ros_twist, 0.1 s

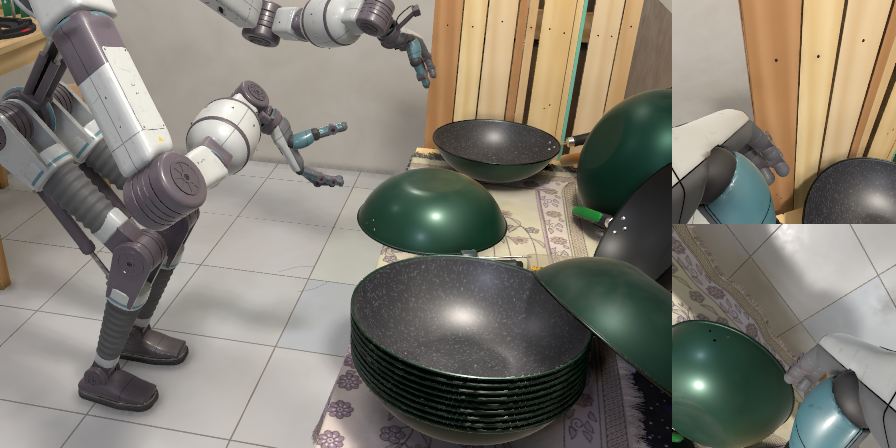R 564 113 692, 94 35 -5, -4 -2 -100, 119, tips 21 -12 152, 30 128 154, 6 129 154. L 727 481 796, 51 -1 -86, -1 -100 0, 60, tips 21 -18 153, 30 -98 155, 5 -99 154. Base. Camera 923 -1479 1347, -20 87 -46, 97 23 2

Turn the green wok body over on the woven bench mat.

right_twist: {linear: {x: 0.022, y: -0.069, z: -0.139}, angular: {x: 0.22, y: -0.58, z: -0.02}}
right_gripper: {position: 0.103}
right_thumb: {thumb_x: 0.001, thumb_y: 0.032, thumb_z: 0.002}
right_index: {index_x: 0.000, index_y: -0.035, index_z: 0.003}
right_middle: {middle_x: 0.000, middle_y: -0.033, middle_z: 0.000}
left_twist: {linear: {x: 0.000, y: 0.000, z: 0.000}, angular: {x: 0.00, y: 0.00, z: 0.00}}
left_gripper: {position: 0.060}
left_thumb: {thumb_x: 0.000, thumb_y: 0.000, thumb_z: 0.000}
left_index: {index_x: 0.000, index_y: 0.000, index_z: 0.000}
left_middle: {middle_x: 0.000, middle_y: 0.000, middle_z: 0.000}
cmd_vel: {linear: {x: 0.000, y: 0.000}, angular: {z: 0.00}}
